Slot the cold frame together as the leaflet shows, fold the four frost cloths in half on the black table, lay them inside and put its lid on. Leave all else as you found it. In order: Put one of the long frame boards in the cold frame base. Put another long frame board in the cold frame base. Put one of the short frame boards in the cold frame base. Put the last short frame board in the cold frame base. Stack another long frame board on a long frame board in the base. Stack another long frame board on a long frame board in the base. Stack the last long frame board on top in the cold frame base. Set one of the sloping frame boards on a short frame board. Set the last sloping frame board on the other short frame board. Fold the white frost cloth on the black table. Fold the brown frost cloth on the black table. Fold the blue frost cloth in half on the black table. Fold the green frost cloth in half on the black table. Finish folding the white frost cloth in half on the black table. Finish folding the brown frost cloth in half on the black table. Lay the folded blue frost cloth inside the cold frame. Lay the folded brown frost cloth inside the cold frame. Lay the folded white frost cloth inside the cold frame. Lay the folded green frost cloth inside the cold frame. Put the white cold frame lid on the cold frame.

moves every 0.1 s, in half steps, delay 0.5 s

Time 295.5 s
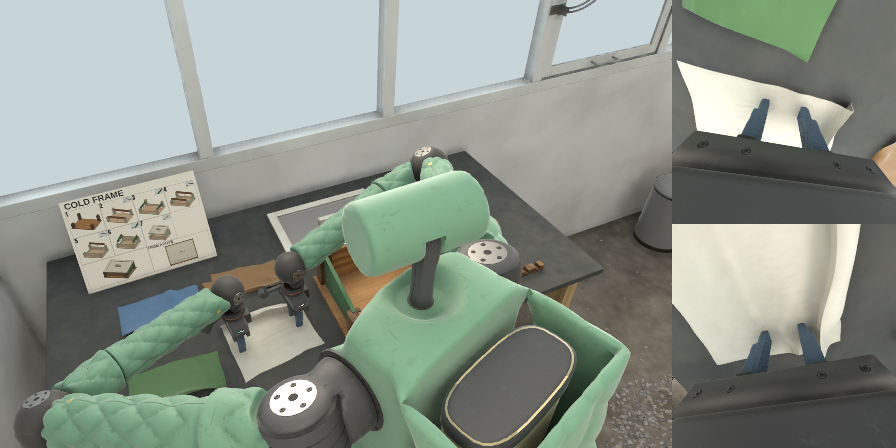C540 R460811509500600500452500588038e564716570 L421811488500600500451500587041e354734383

R500502497500500500493 L502502496500500500492
R500502497500500500493 L502502496500500500492
R502502499
hold
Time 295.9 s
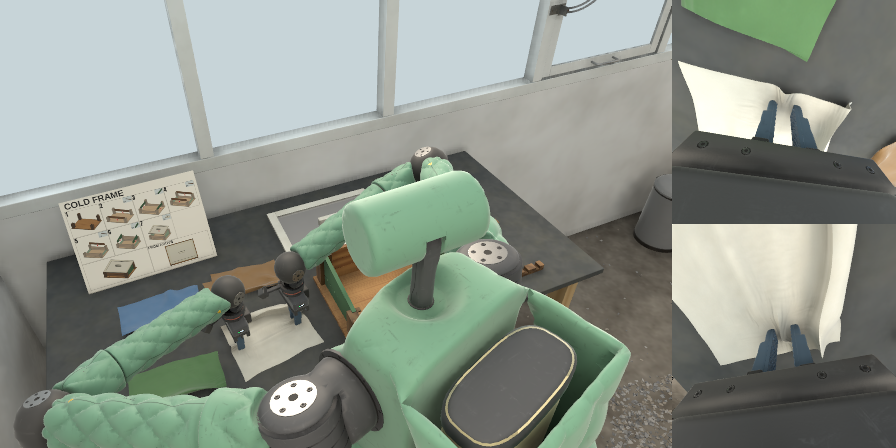C540 R460811509500600500452500588014e564716570 L421811488500600500451500587016e354734383

hold
hold
hold
hold
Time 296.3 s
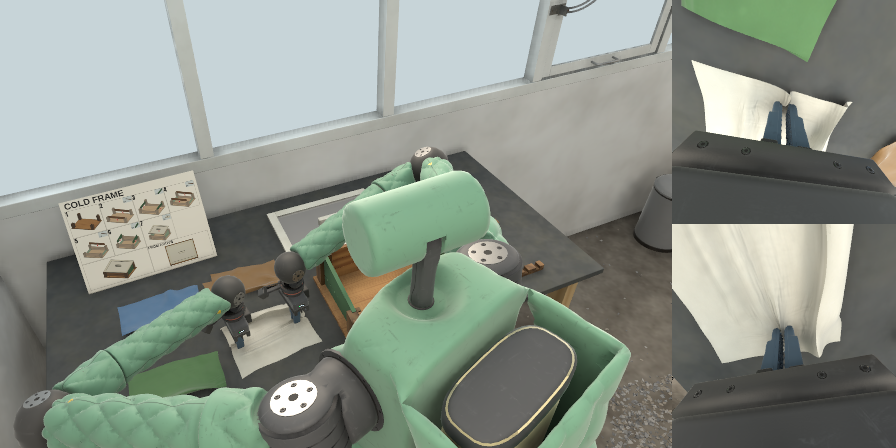C540 R460811509500600500452500587004e564717570 L421811488500600500451500587008e354734383

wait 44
R500492500 L502492499
R500480500 L500480500
R498468501500500500495 L498468501500500500495
R498458501 L498460501
R500454503 L500454503
R498452504 L498452504
R497450507e497472502 L496448508
R496446508 L496446508
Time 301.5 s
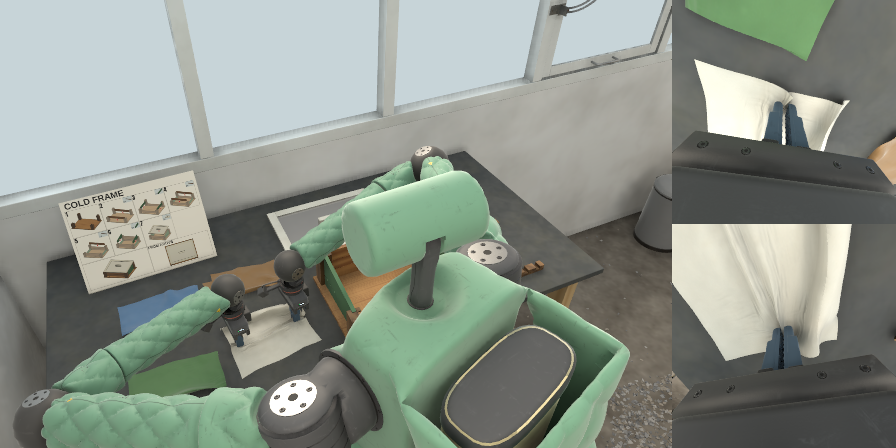C540 R460808510500600500452500587003e564715570 L421808488500600500451500587006e354733383

R494444509 L496446508
R494446509 L494448509
R492448513 L491448514
R488452521 L488450521
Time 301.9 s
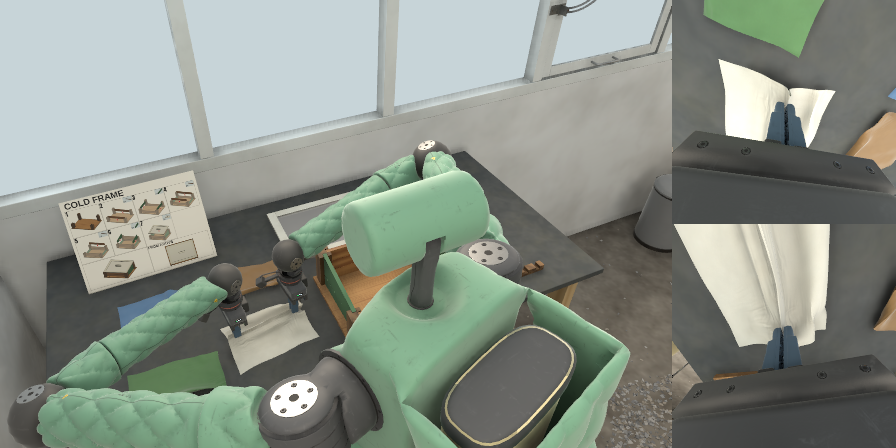C540 R460799511500600500452500587002e565710571 L420798489500600500451500587002e353728384

R484458529 L486458528
R482464533 L482464533e503478528
R479472535 L480472537e505484531
R477476536 L478474538
